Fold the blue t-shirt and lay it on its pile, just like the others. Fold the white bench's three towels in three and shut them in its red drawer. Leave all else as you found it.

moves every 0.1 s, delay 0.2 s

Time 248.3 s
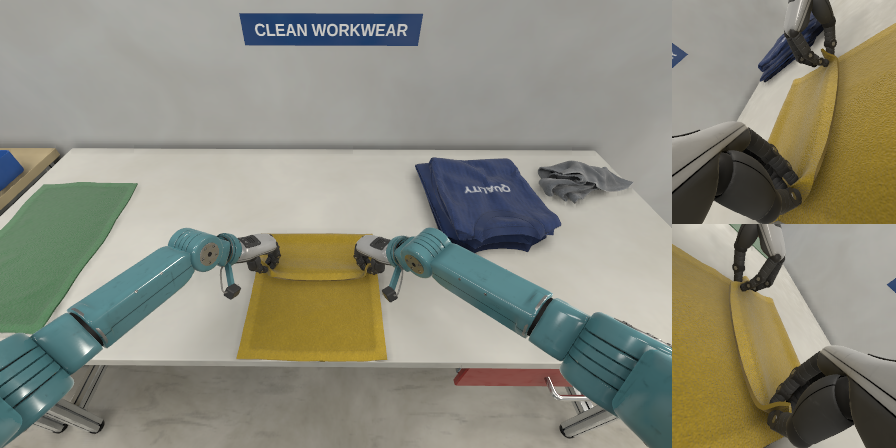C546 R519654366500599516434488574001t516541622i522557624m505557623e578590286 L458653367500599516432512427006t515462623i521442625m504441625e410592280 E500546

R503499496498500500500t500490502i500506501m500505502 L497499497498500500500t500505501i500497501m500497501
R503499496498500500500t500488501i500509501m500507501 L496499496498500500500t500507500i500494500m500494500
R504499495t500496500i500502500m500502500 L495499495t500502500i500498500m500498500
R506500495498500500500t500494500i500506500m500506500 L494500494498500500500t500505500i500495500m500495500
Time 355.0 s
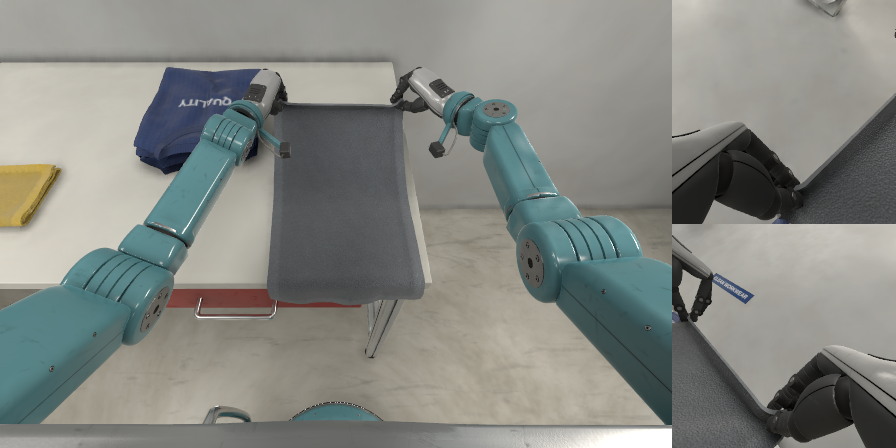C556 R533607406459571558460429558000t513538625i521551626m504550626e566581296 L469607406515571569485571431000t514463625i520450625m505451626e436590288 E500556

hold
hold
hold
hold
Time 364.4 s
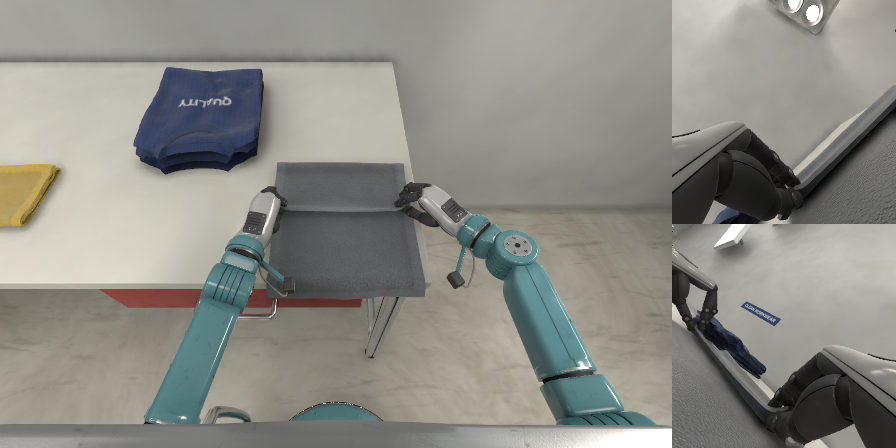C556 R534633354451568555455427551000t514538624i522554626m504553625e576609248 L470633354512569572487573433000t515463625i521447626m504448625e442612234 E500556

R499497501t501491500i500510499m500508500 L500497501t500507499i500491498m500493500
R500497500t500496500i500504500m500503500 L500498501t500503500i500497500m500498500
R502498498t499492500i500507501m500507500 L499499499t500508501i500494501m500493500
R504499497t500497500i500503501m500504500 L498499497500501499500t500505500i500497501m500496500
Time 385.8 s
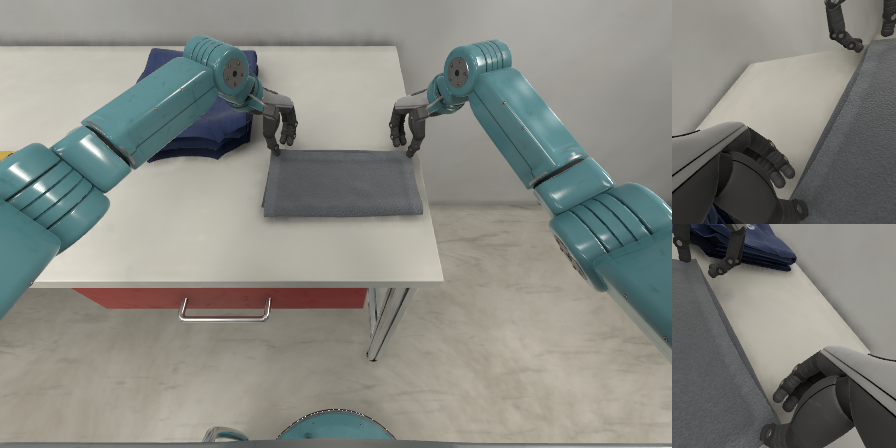C556 R534615379499599489459510591026t515526624i521567625m504567625e573574298 L471615380500599489458490410026t515473625i521433625m504433625e424564302 E500556

R500499505503502500500 L500500504503498500500
hold
R500500500 L500500500
hold
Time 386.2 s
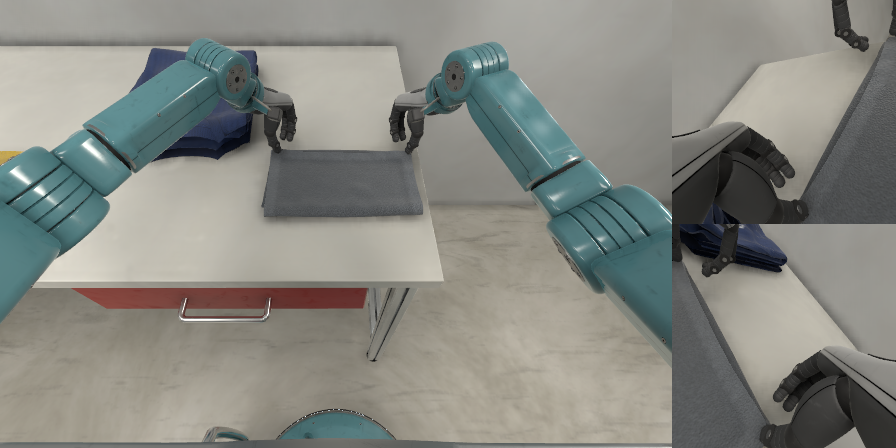C556 R534615382499600494462505592027t515526624i521568625m504568625e573574297 L471615383501600494461494408027t515474625i521432625m504432625e424565302 E500556

R500501500500501500500t500499500i500501500m500501500 Lt500501500i500499500m500499500
R500500503502502500500 L500499503502499501500
R500499507504503499500i500501500m500501500 L500499506504497501500t500502500i500498500m500499500
R500499508504504499500i500501500m500501500 L501500507504496500500i500499500
R500499508505504500500t500499500i500501500m500501500 L500500507504496500500i500499500m500499500
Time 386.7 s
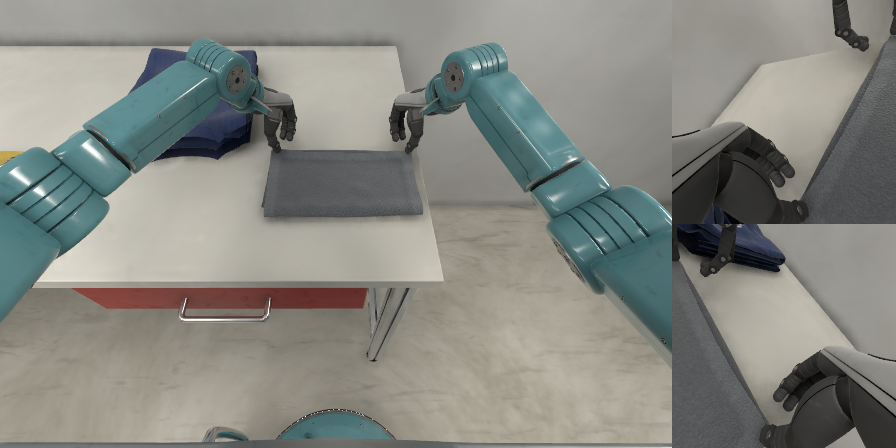C556 R534615383499600496463504593028t515525624i521569625m504569625e572575297 L471615384500600496463496407028t515475625i521432625m504431625e424565302 E500556

R500500507505503500500 L500499507505496500500
R500499507504503500500t500498500i500501500m500501500 L500499506505497500500t500501500i500499500m500499500
R500496506504502500500 L500497506504498500500e499497501
R500492506504501500500m500501500 L500493506503499500500t500501500m500499500
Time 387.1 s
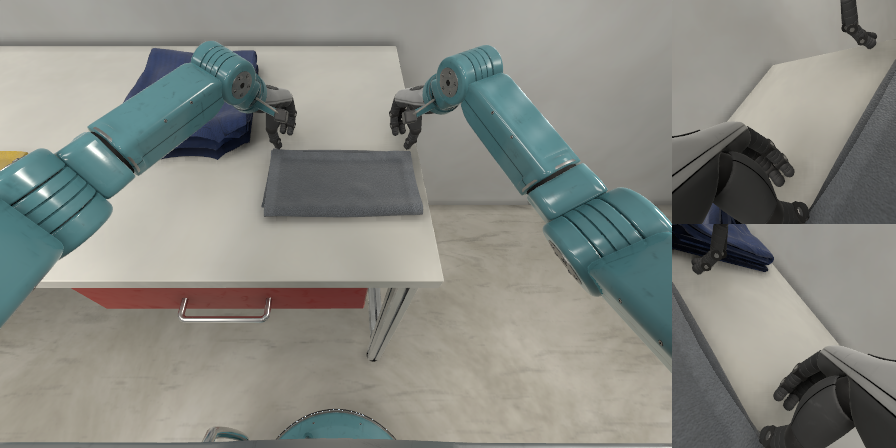C556 R534615386500600502468498595030t515524624i521570625m504570625e572575297 L471615387500600502468502405030t515476624i521430625m504430626e424566301 E500556

R500489506503500500500 L500488505503500500500
R500486505503500500500i500501500 L500486505503500500500t500501500i500499500
R500485504503500500500 L499485505503500500500
R500486503503500500500 L500485503503500500500
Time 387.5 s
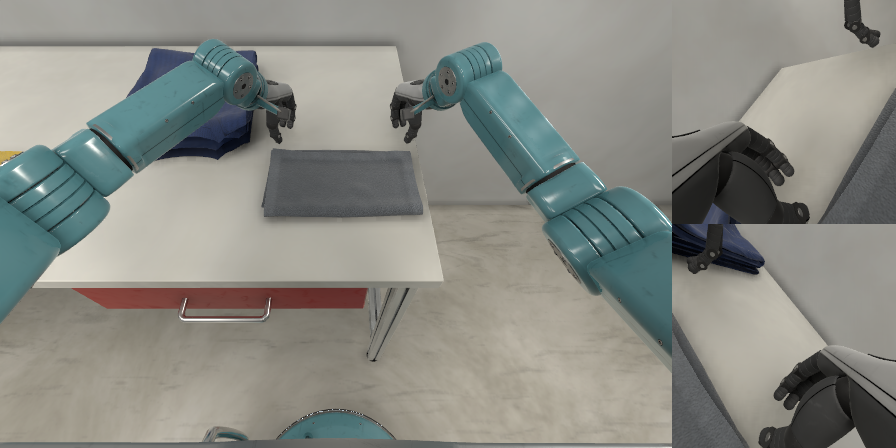C556 R534611389499600507470493595032t515523624i521570625m504571625e572574298 L471612389500600507469507405032t515477624i521430625m504429626e424564302 E500556

R500487501 L500487501502501500500
R501488500502499500500t501499500m500501500 L499488500502501500500m500499500
R501489500 L499489499502501500500
R501490499501499499500 L499490499
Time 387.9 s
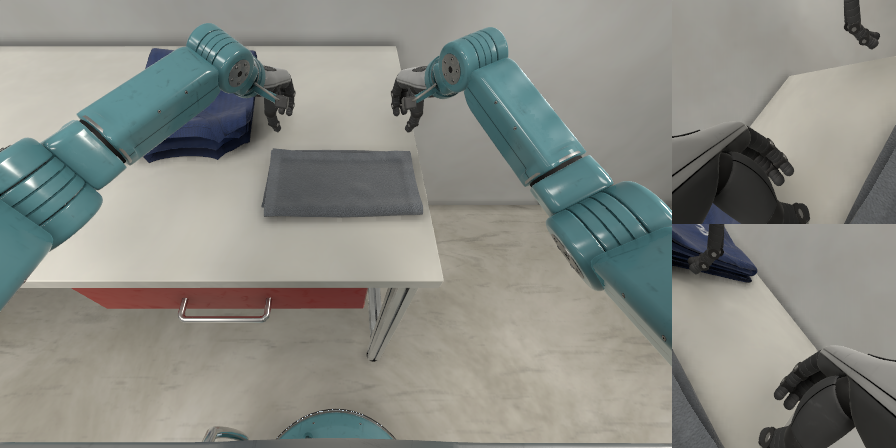C556 R534605390499599511470489595033t515523624i521571625m504571625e573573298 L471606391500599511468510406033t515477624i521429625m504429626e422563302 E500556

R501491498501498499500 L499491499501502501500
R501491498502498500500 L499491499t500501500
R501492498 L499492498501501500500
R501492498501499500500 L499492498501501500500
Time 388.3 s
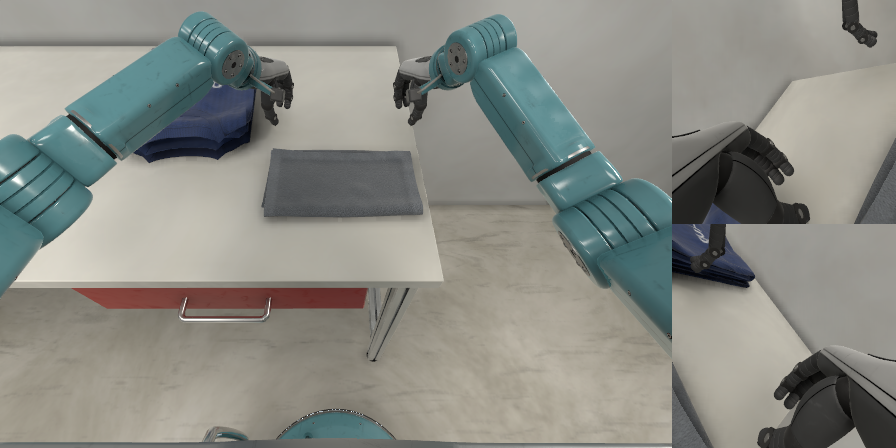C556 R535601390500599513468488594034t515522624i521571625m504572625e574573298 L470602390500599513467512406034t515477624i521429625m504429626e421562302 E500556

R502493498 L498493498501501500500
R502493498501499500500 L499493498501501500500
R501494498501499500500 L499494498501501500500
R501495498i500501500 L499494498501501500500i500499500
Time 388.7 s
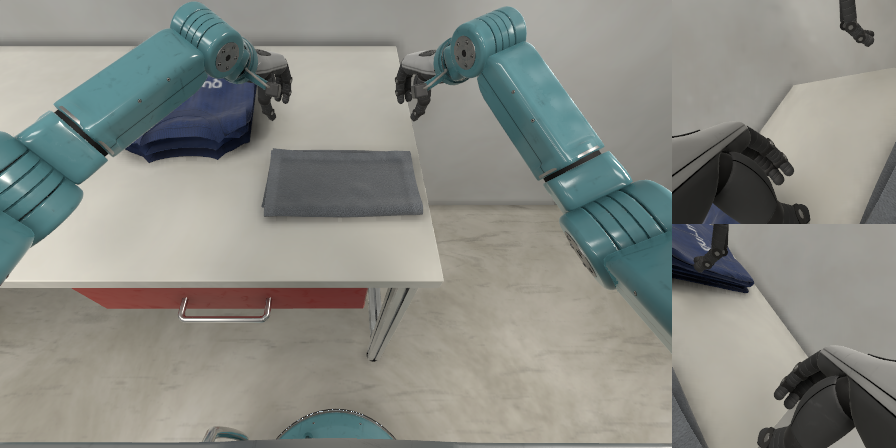C556 R535598389500599515466486593034t515522624i521571625m504572625e576573298 L470598390500599514465513407034t515478624i521429625m504428626e419561302 E500556

R501494498501499500500 L498495498501501500500
R501494498 L499495497
R501496497 L499496497
R501496498501499500500 L499496498501501500500
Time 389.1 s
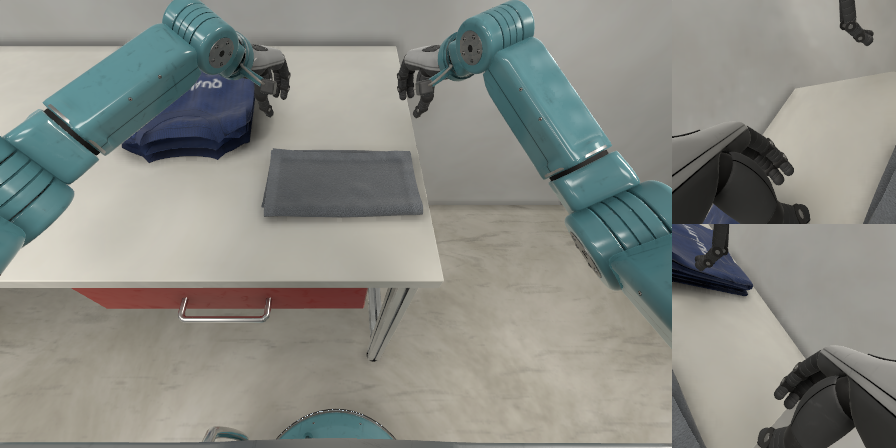C556 R536596388500599516465485592034t515522624i521572625m504572625e577573297 L469596389500599516464515408035t515478624i521428625m504428626e417561301 E500556

R502496498 L499496498
R501496498 L499496498
R501496497 L499496497
R501496497 L499496497500501500500
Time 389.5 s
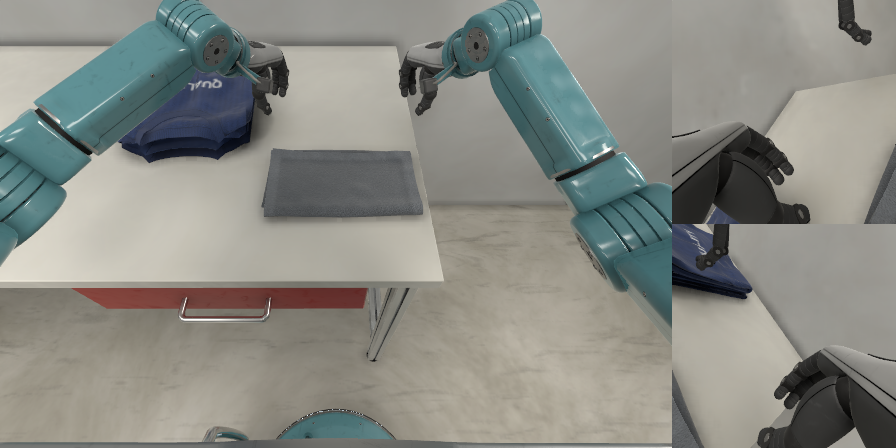C556 R536594387499598517464484592034t515522624i521572626m504572625e578573297 L469594388500599517463516408035t515478624i521428625m504428626e415560301 E500556

hold
hold
hold
B496500500
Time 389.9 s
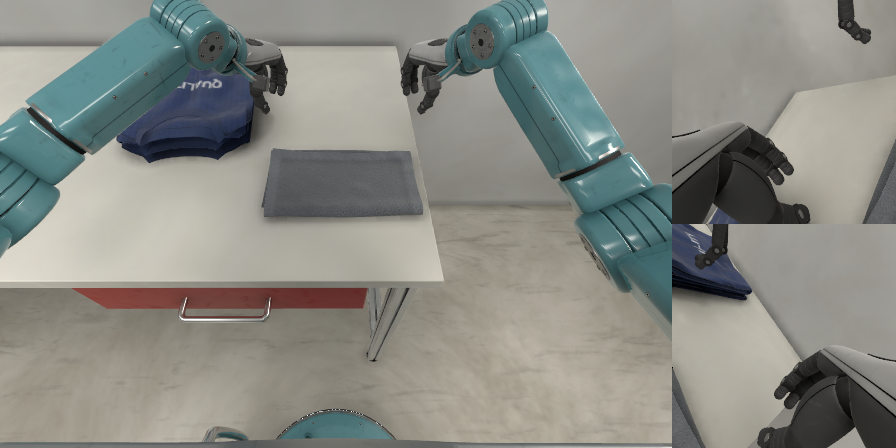C556 R537592386499598517464484592034t515522624i521572626m504572625e579573297 L468593387500599517462516409035t515478624i521428625m504428626e414560301 E500556

B484501500
R500499499501499499500 B468502500
B455502500
R500498497501500500500 B448503500
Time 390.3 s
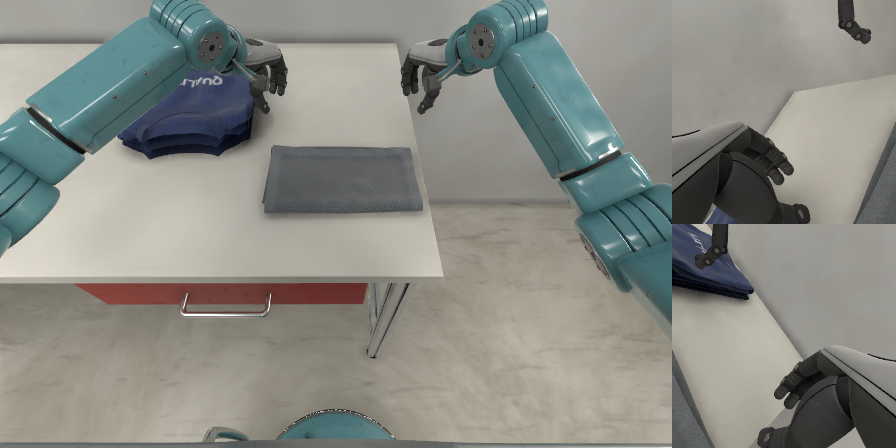C556 R537593386499599517464484592034t515522624i521572626m504572625e579573297 L468593386500599516462515409035t515478624i521428625m504428626e414560301 E500556

B449503500
B457502500
B470501500
B486501500
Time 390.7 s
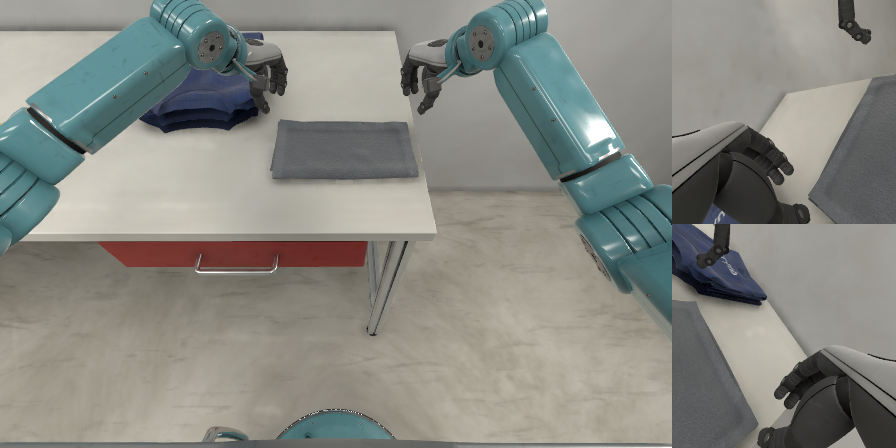C556 R537592387500598518463483591034t515522624i521572626m504572625e580573299 L469592387500599517462516409035t515478624i521428625m504428626e414560304 E500556

R500502503
L500502503500500500500
hold
hold
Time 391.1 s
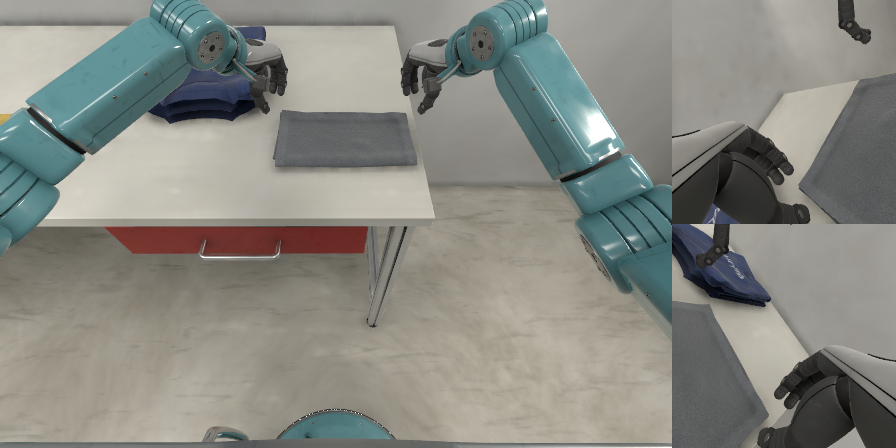C556 R537593386500598518463483592034t515522624i521572626m504572625e579573296 L468593387500599517462516409035t515478624i521428625m504428626e414560300 E500556

hold
hold
hold
Lt509496500i500492501m500497501
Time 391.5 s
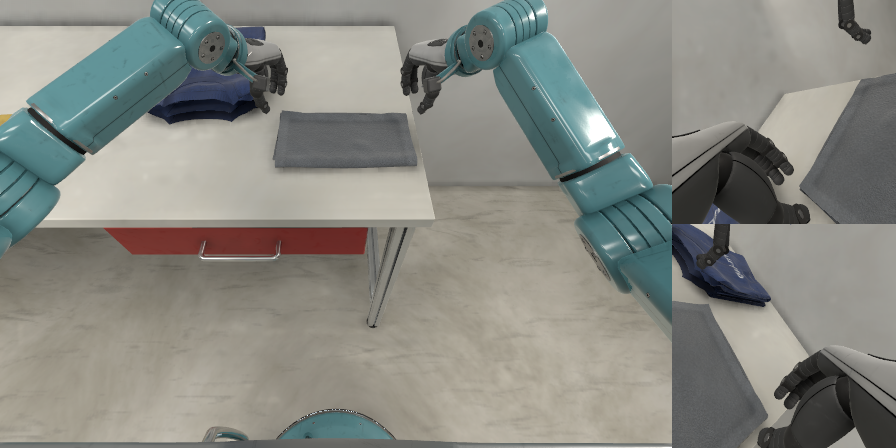C556 R537592387500598518463483591034t515522624i521572626m504572625e579573297 L469593387500599517462516409035t515478624i521428625m504428626e414560301 E500556

Lt535480495i501472498m500484504
Lt550459481i504448486m500452499
Lt543442464i505441474m500433485
Lt510437455i504461478m501440475
Lt490454465
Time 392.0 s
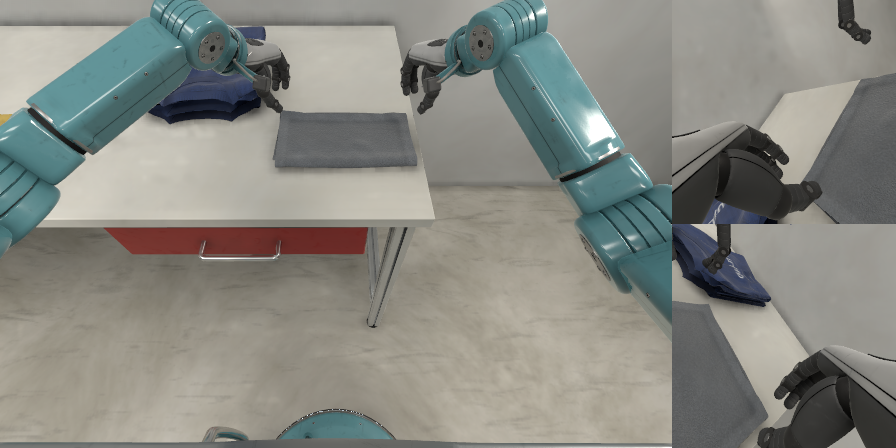C556 R537592387500598518463483591034t515522624i521572626m504572625e579573297 L469593387500599517462516409045t558452616i524389620m504397629e414560301 E500556

Lt490478482i501493493m500490491
Lt494492493i500501501m500501501
Lt500499500i498522511m500517511
Lt502503503i497547511m500540513
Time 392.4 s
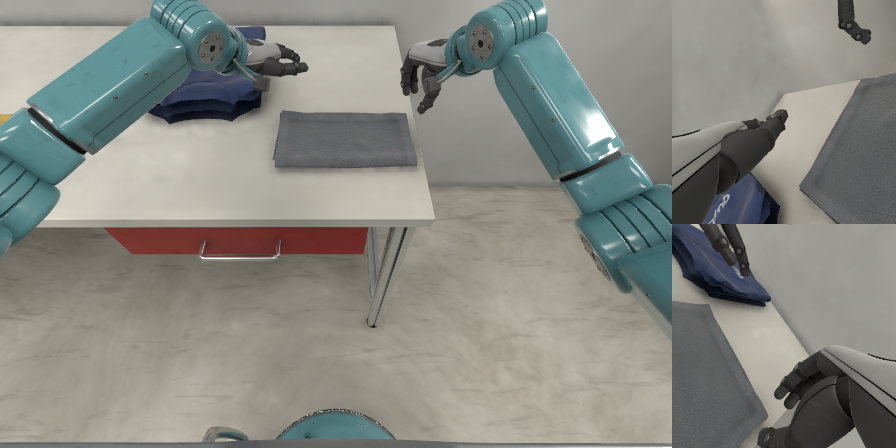C556 R537592387500598518463483591034t515522624i521572626m504572625e579573297 L469593387500599517462516409029t560399575i527360600m504351607e414560301 E500556

Lt504506505i497551502m500551506
Lt507507504i498536492m500545494
Lt502503503
Lt501501501i500505497m500511494
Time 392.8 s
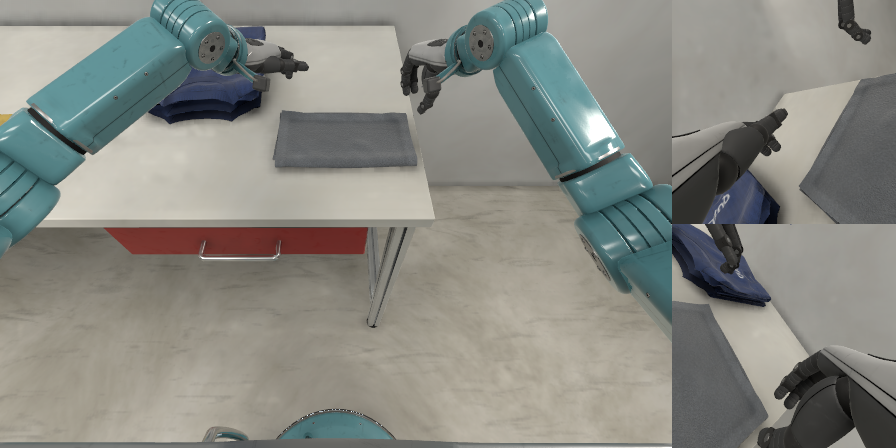C556 R537592387500598518463483591034t515522624i521572626m504572625e579573297 L469593387500599517462516409000t562401577i524403612m504390620e414560301 E500556

Lt500501500
Rt500499500m500501500
L499500497
R500500501500499500500 L498500494501499499500
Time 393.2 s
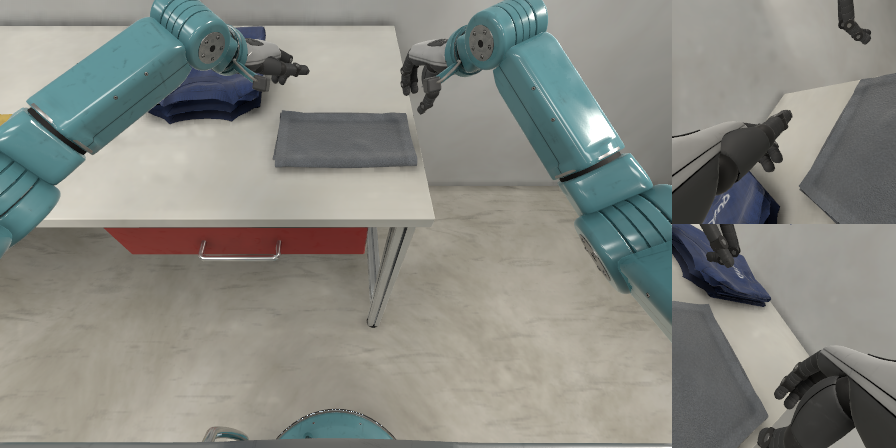C556 R537592387500598518463483591034t515522624i521572626m504572625e579573297 L469593387500599517462516409000t565404580i523419605m504415611e414560301 E500556

R500499501 L497500493
R500499501500499500500 L496500492502499499500
R501499500500499500500 L496500492
R501499501500498501500t500499500i500501500 L496501491501499499500
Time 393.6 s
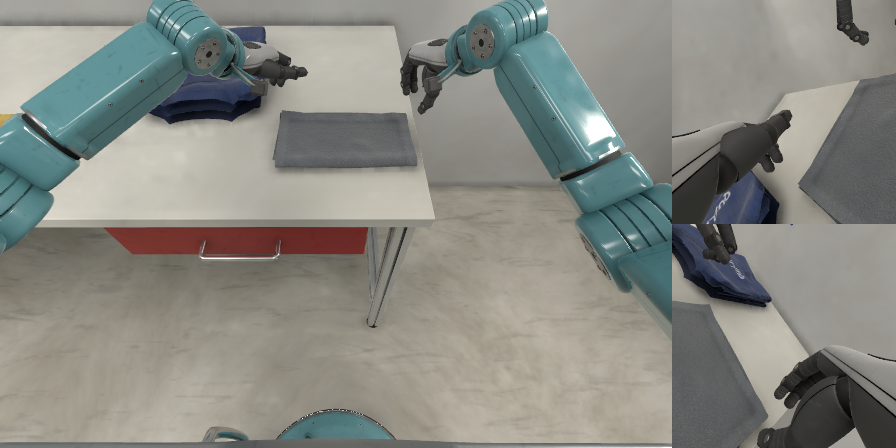C556 R537592387500598518462483591035t515522624i521572626m504572626e579573297 L468593385501598518463517409000t565405580i523419605m504416611e412561299 E500556

L496501491501499499500
R500500501500498500500m500501500 L496501490502499499500
R500499501 L496501489502499499500
R501499501500498500500t500499500 L495501488502499499500
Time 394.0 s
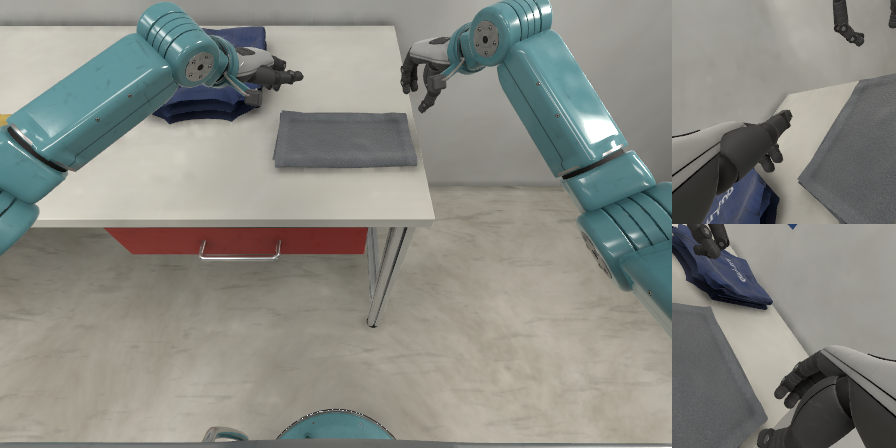C556 R537592387498598518461483590036t515521624i521573626m504572626e580572297 L466593381502598521465520409000t565405580i523419605m504416611e408563297 E500556

R501499501500498501500 L495501487502499498500
R501499501500498501500i500501500 L494502486502499498500
R500499501501498500500 L494502485502499498500
R501499502501497500500t500499500m500501500 L494503484503498499500
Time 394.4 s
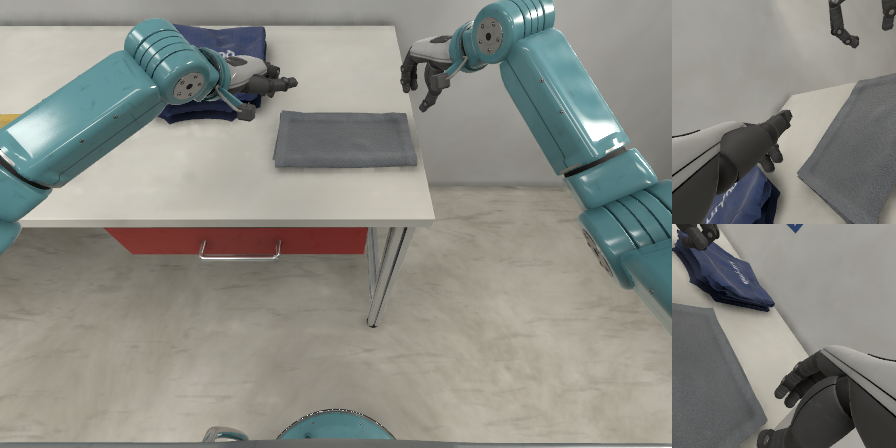C556 R537592388497598518458483589038t515520624i521573626m504573626e580572297 L464593376504597524467524409000t565405580i523419605m504416611e401566292 E500556

R501499502500497501500 L494503483503498498500
R501498502500497501500t500499500i500501500 L493503482503498498500
R500498502500497500500t500499500 L493504481503498498500
R501499502500497500500t500499500m500501500 L492505480504498498500
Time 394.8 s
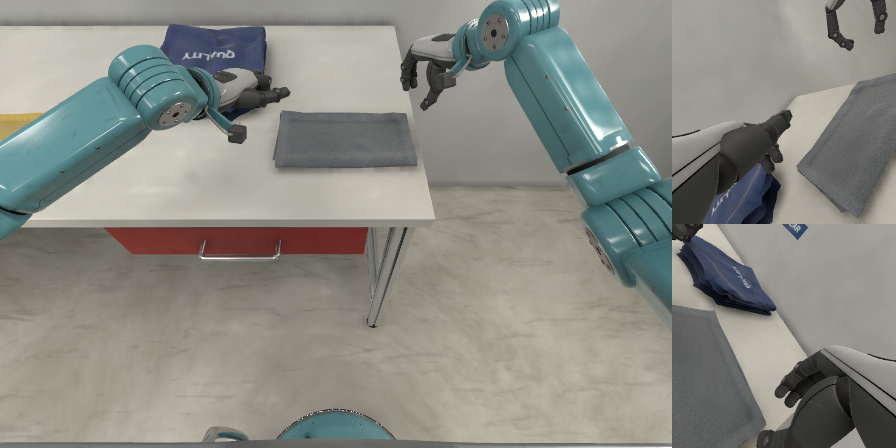C556 R537591388496598518455482587039t515520624i521574626m504574626e580571297 L462594370505596528469528409000t565405580i523419605m504416611e397569287 E500556

R501499502500496501500t500499500 L492505480504498498500
R501498502500496501500t500499500i500501500m500501500 L492506479504498497500e484503481
R501498502501496501500t500499500 L492506478504498497500
R501498502501496501500t500499500m500501500 L492507478504497497500
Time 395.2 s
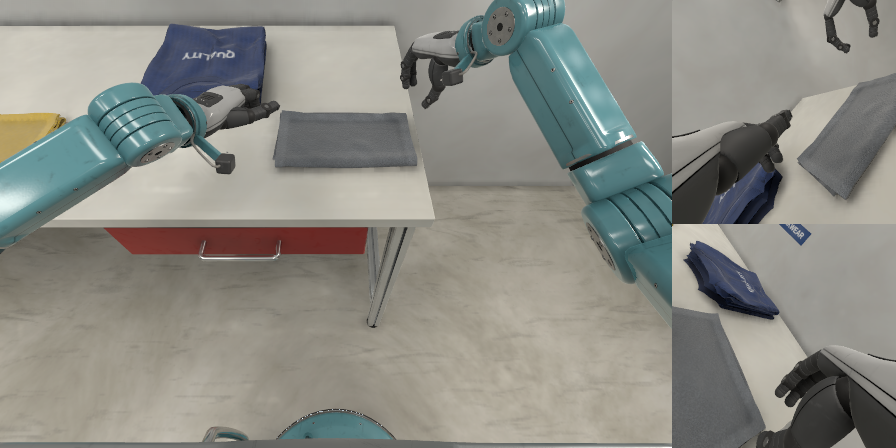C556 R538591389494598518451481585041t515519624i521575626m504575626e580570298 L459596362507594534473534410000t565405580i523419605m504416611e391572280 E500556

R501498502500496501500t500499500i500501500 L492508477505497498500
R501498503500496501500t500499500 L492509476506497499500
R500498503500495501500t500498500i500501500m500501500 L491510474507497499500
R501498503500495500500 L491512473507497499500
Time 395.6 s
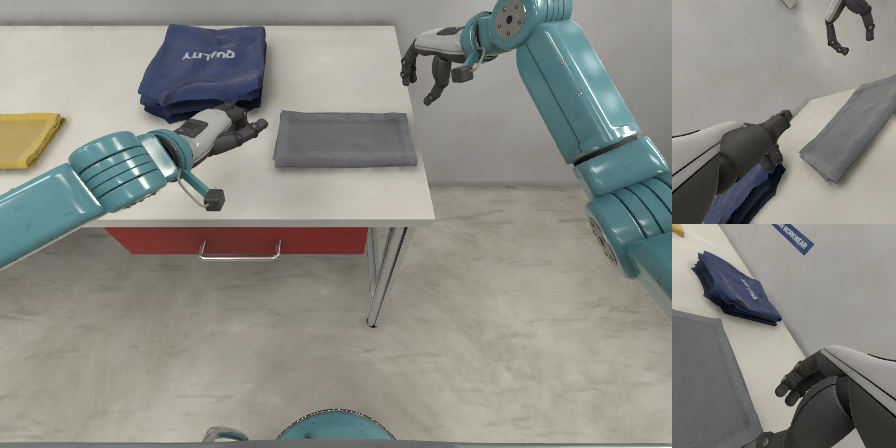C556 R538589390492598518445480581043t515518624i522576626m504576626e580568299 L455599351510590542479543412000t565405580i523419605m504416611e383574268 E500556

R501498503500496500500i500502500m500502500 L491515472507496499500
R501498502500496501500 L491517471508496499500
R501498502501495501500t500499500 L492518471508496499500
R501498503501495501500 L492519472508496499500e495505471
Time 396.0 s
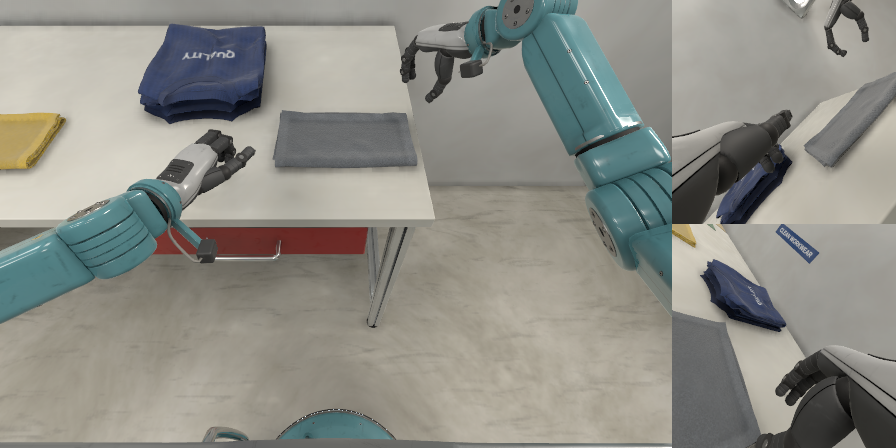C556 R538589391490598518440480578046t515517624i522577626m504577626e579566300 L451604340509585552484552416000t565405580i523419605m504416611e379578254 E500556

R501498503500496501500t500498500i500501500m500501500 L492520474508496499500
R501498503500496501500 L492522476508497499500
R501498502500495501500i500502500m500501500 L493522479508497499500
R501497503500495501500 L494522482507497499500
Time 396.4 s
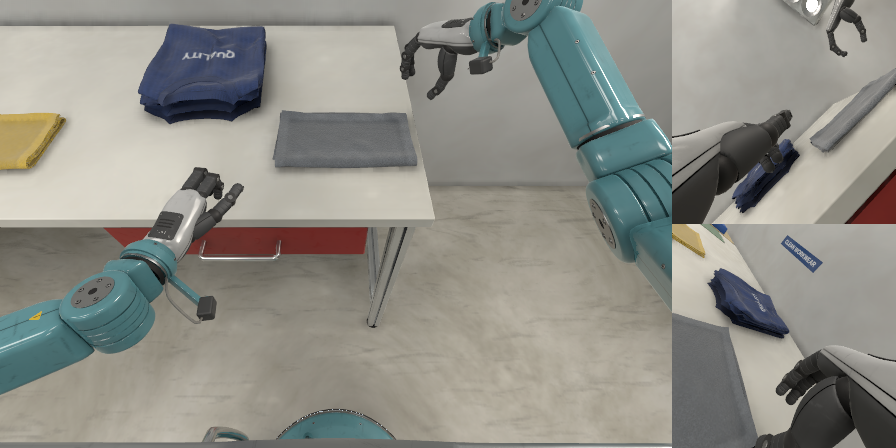C556 R538588392487598518436478574047t515516624i522578626m504578626e578564301 L448611330508579561489561422000t565405580i523419605m504416611e378580245 E500556

R501498503500496500500t501499500m500501500 L495522486507496499500
R501498503501496500500 L496521490507496499500
R501498502501496501500t500498500i499501500m500502500 L497521494507497500500
R501499502500496501500 L498521497506498500500
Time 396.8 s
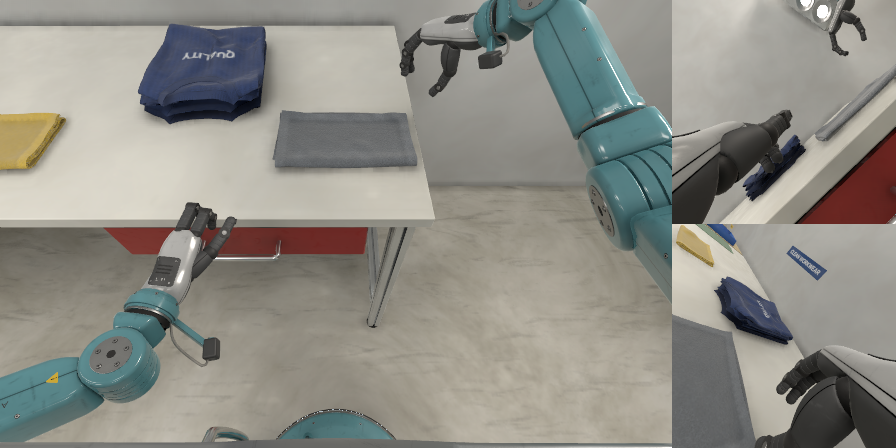C556 R539587394485597517431477568050t515514624i522580626m504579626e577561303 L445621321505571570495570429000t565405580i523419605m504416611e381585234 E500556

R501499502500496501500i500501500 L498521499506498500500
R501498502500497500500t500499500i500501500 L498521501505498500500
R501499502500497500500 L499521502505498500500e511511502
R500498502500497501500t500499500i500501500m500501500 L499521503504498500500
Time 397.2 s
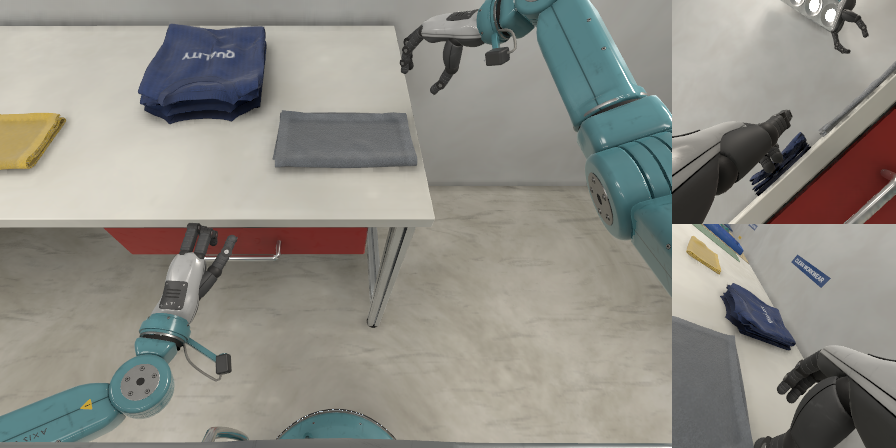C556 R539586394483597517427476564053t515513624i521581626m504581626e575558304 L444630321503564577497577436000t565405580i523419605m504416611e385590231 E500556

R500499502500497501500 L499520503504498500500
R501499502500497500500t500499500i500501500 L499519503504498500500
R501498502500497500500 L499517504503499500500
Rt500499500i500501500m500501500 L499515504503499500500
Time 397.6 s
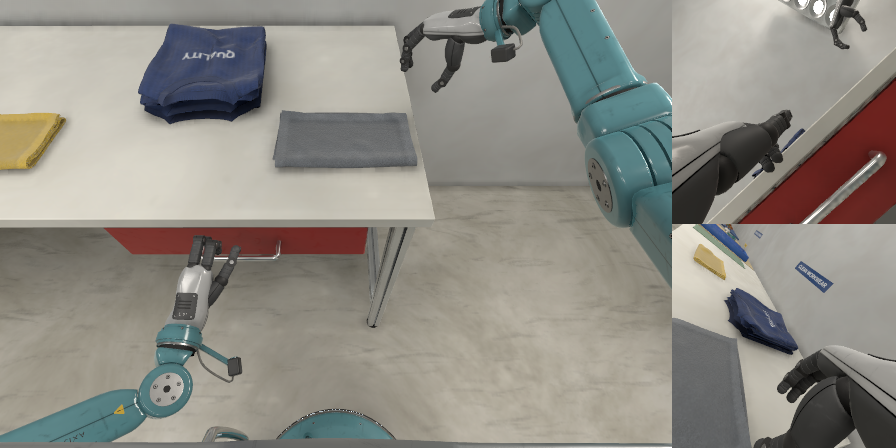C556 R539586395481597516425475561054t515512624i521581626m504582626e574555305 L444637322501560580499580440000t565405580i523419605m504416611e389594232 E500556

R500499501500498500500 L500512504502499500500
R501499501500498501500i500501500 L500511504502499500500
R501499501501498501500 L500510506
R501500501501498500500 L500509506501500500500
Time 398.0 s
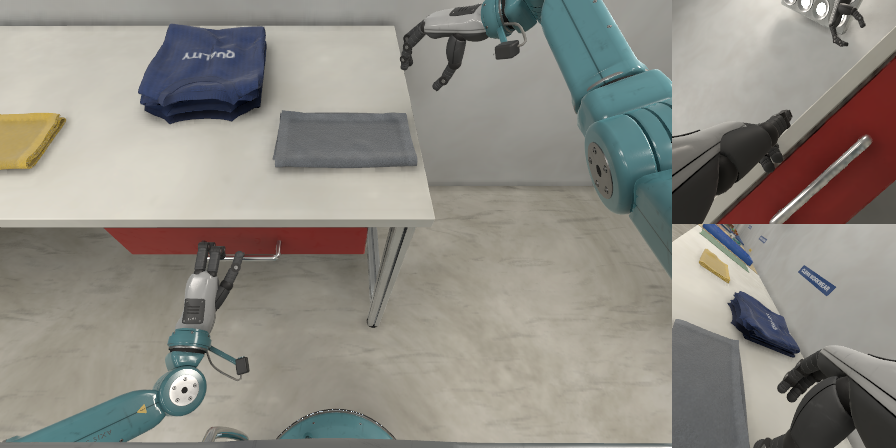C556 R540585396480597515422475558056t515511624i521582626m504582626e571550307 L443644324500556583500583444000t565405580i523419605m504416611e395598234 E500556

R500500502500498500500 L500508506
R500499501t500499500 L499507506501500500500
R500499500500499500500 L500506507
R501500500500499500500e493485503 L501506507
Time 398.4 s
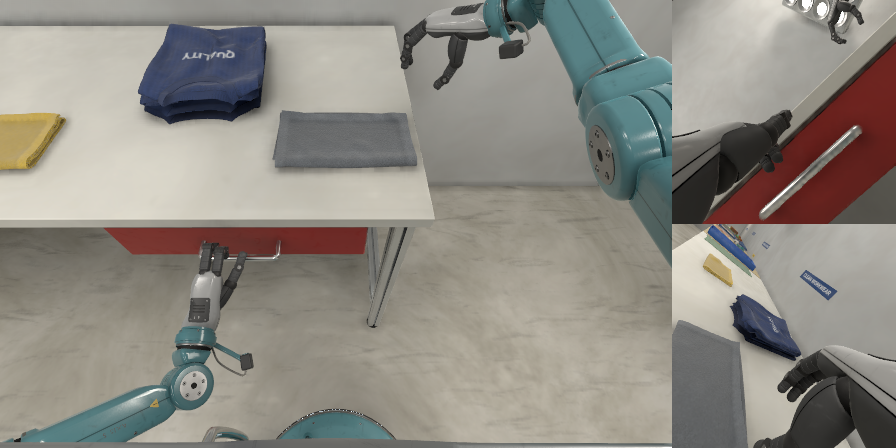C556 R540585396479597515421474556056t515511624i521583626m504583626e569547308 L443648326500554584500584446000t565405580i523419605m504416611e397600236 E500556

R500499500500499500500 L500505506500500500500
L499505505501500500500
L500503504
hold
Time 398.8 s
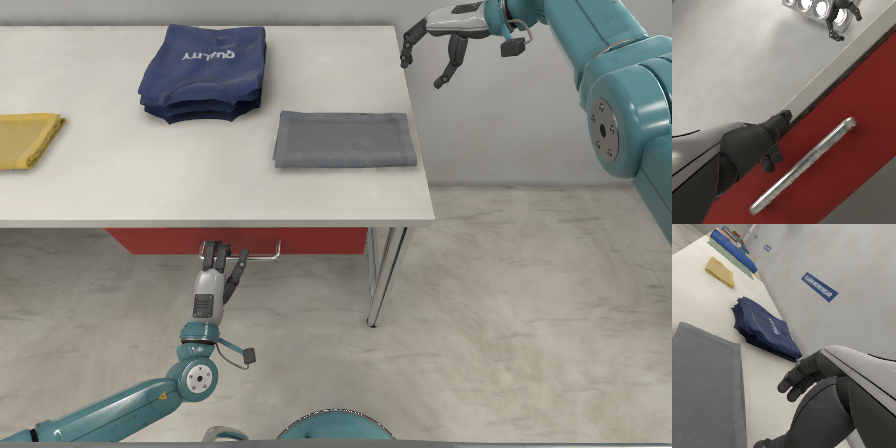C556 R540585396479597515421474555057t515511624i521583626m504583626e567542308 L443650329500554584500584446000t565405580i523419605m504416611e400601238 E500556

L500500500
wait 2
L500501501
L500502502
L500502503
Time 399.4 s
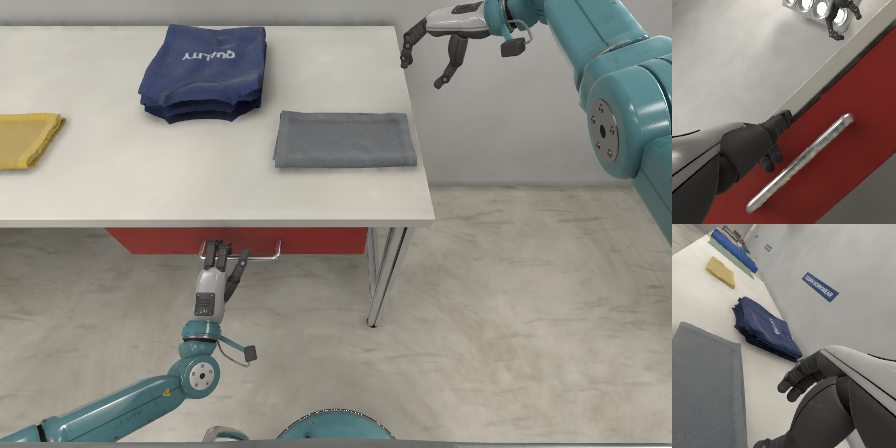C556 R540585396479597515420474555057t515511624i521583626m504583626e567542308 L443651330500553585500585447000t565405580i523419605m504416611e400602239 E500556

L500502503
L500502503
L500503503
L500505503
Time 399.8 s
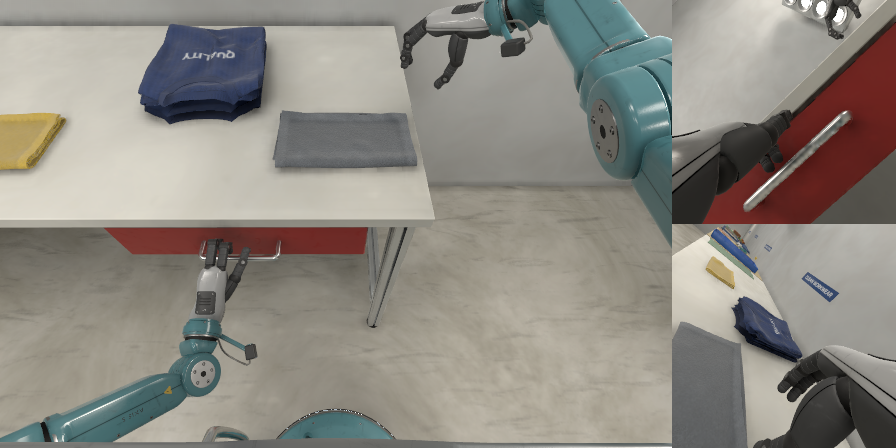C556 R540585396479597515420474555057t515511624i521583626m504583626e567542308 L443652331500553585500585447000t565405580i523419605m504416611e401602239 E500556

L500506502500501500500
L500507501
L500508501500501500500
L500508501
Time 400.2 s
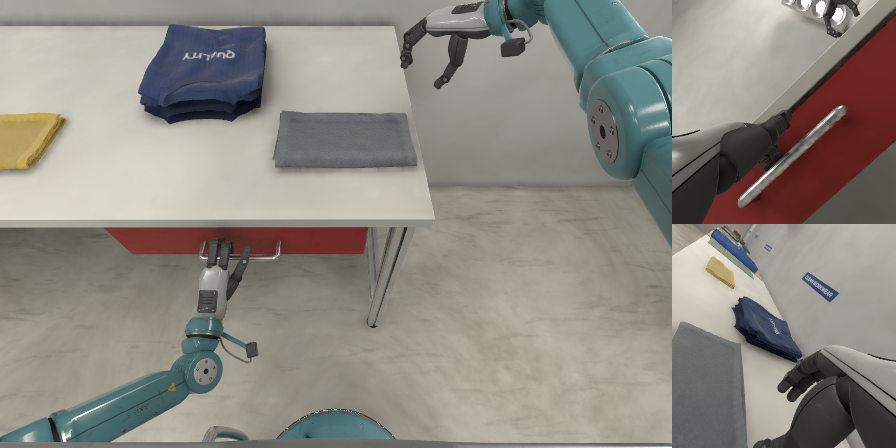C556 R540585396479597515420474555057t515511624i521583626m504583626e567542308 L443654332500553585500585447000t565405580i523419605m504416611e402603241 E500556

L500508500500501500500
L500507499500502500500
L500506499500502500500
L500505499i500501499
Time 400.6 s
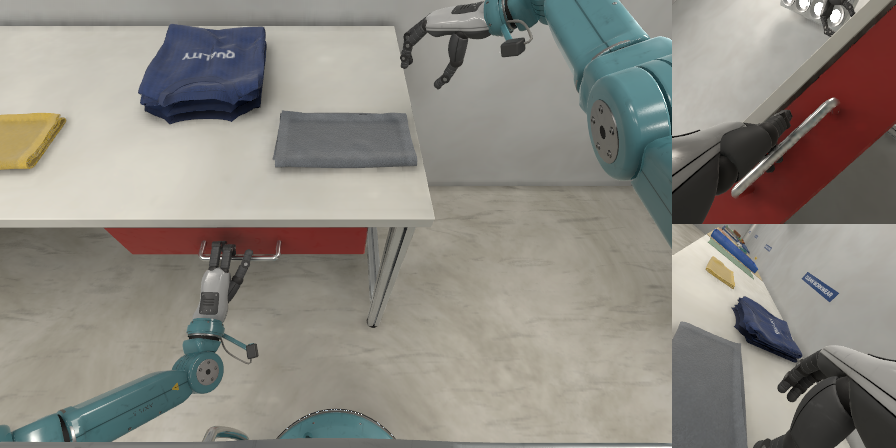C556 R540585396479597515420474555057t515511624i521583626m504583626e567543308 L443657332502553585499585447000t565405580i523419605m504416611e404603242 E500556

L500505499500501500500
L500504499500502500500
hold
hold
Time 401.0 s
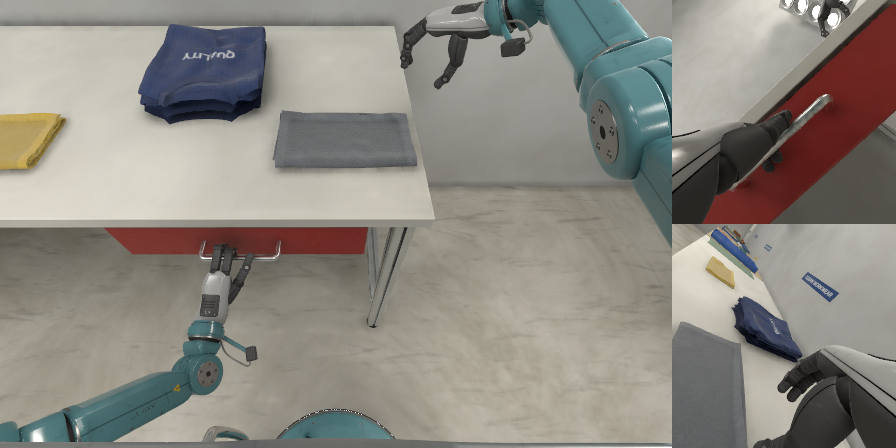C556 R540585396479597515420474555057t515511624i521583626m504583626e567543308 L443660332504553585498585447000t565405580i523420605m504416611e405604243 E500556

L500501499
hold
Li500501500
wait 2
L500500498
L500500497i500502500
L500500496500501500500
